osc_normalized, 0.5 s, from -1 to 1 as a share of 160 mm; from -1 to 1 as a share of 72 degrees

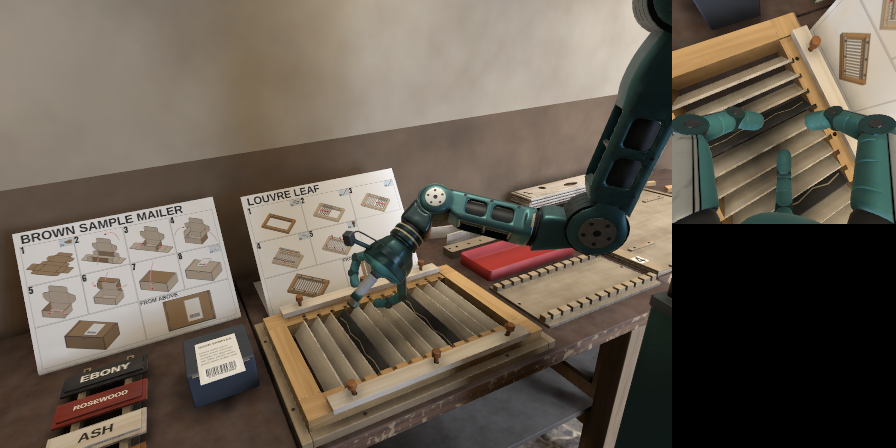R 264 425 902, 26 47 -84, 76 -64 -13, 52, tips 0 -34 140, 30 17 139, -30 17 139. Base. Camera -435 578 1369, 91 -15 -38, -19 -98 -8

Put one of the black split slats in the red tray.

[-0.075, -0.073, -0.108, -0.003, 0.433, -0.323, 0.30, 0.000, 0.000, 0.000, 0.000, 0.000, 0.000, 0.000, 0.000, 0.000, 0.000, 0.000, 0.000]
